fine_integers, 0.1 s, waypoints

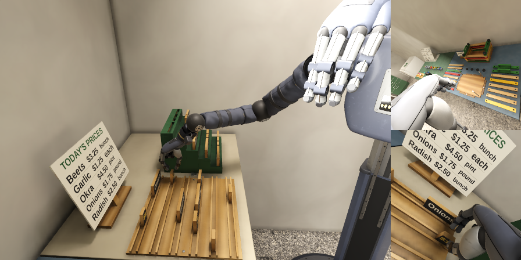R 395 -643 80, 0 0 -100, 66 -75 0, 23, tips 15 28 125, 24 65 125, 6 65 125, -10 40 66, -21 39 59. L 505 -68 536, 0 0 -100, -100 0 0, 96, tips 15 12 123, 21 -106 124, 4 -106 125, -13 -107 122, -28 -104 102. Base. Camera 900 52 633, -62 -67 -41, -72 69 -3
39466,-64278,8026,29348,11164,-12,2294,1460,2751,12450,2382,6545,12520,601,6545,12495,-954,3971,6567,-2148,3896,5946,50455,-6835,53560,22216,-22209,-8,9600,1508,1199,12309,2108,-10566,12423,399,-10620,12530,-1253,-10688,12155,-2813,-10438,10221,0,0,0

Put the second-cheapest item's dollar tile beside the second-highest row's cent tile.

39477,-64297,6300,29312,11084,57,2305,1463,2769,12376,2365,6594,12526,598,6592,12475,-954,3970,6576,-2131,3898,5954,50501,-6791,53554,22215,-22210,-5,9600,1508,1198,12309,2108,-10566,12423,399,-10620,12530,-1253,-10688,12155,-2813,-10438,10221,-2,-3,0
